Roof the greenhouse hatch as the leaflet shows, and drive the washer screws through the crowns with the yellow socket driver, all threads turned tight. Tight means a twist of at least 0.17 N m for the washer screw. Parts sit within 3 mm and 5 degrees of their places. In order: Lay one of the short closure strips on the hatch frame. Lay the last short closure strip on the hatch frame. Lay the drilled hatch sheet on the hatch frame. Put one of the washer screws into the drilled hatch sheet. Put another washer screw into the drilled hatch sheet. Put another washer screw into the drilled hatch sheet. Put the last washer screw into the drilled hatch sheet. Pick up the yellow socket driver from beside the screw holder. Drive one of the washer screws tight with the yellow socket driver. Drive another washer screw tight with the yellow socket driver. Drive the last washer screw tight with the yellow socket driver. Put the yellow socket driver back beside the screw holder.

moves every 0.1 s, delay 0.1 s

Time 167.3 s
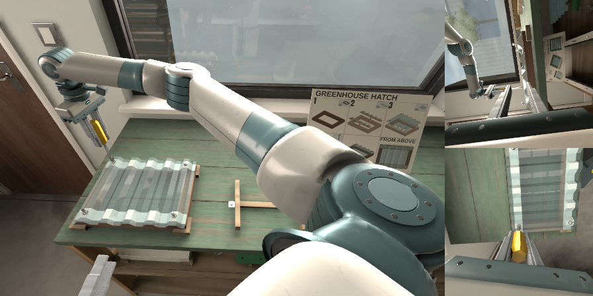C544 R396620383500600500465500406028e480559365 L426642297504499600500600501040e427645144 E455544

R502499499499571500500e497503498
R502499499499571500500
R502499499499571500500
R502499499499571500500
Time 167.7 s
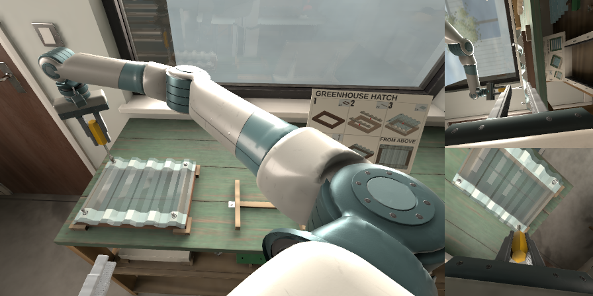C544 R396620383500600500407500463028e479560365 L426643297504499600500600501040e427645144 E455544

R502499499500571499500e497502497
R502499499499571500500 Le499501502
R502499499499571500500
R502498499499565500500
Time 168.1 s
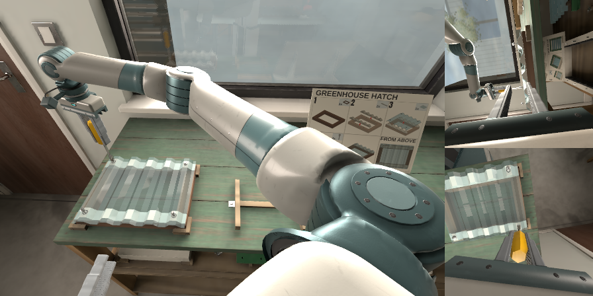C544 R396620383500600500411500545028e479561365 L426642297504499600500600501040e427645144 E455544

R502494499500539499500
R501491499500507499500
R502490499500472500500
R502494499500448500500
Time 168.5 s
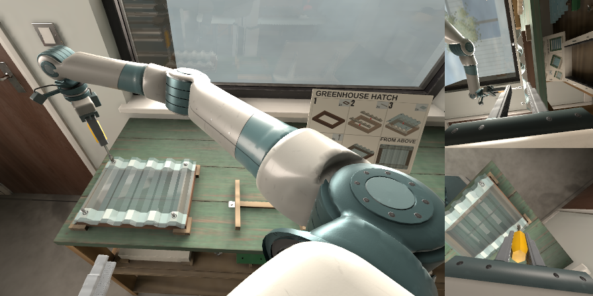C544 R396619383500600500435500576028e479562364 L426642296504499600500600501040e427645144 E455544

R501497500500435500500
R500499500500431500500
R500499500500430500500e498495498
R501499499500429500500
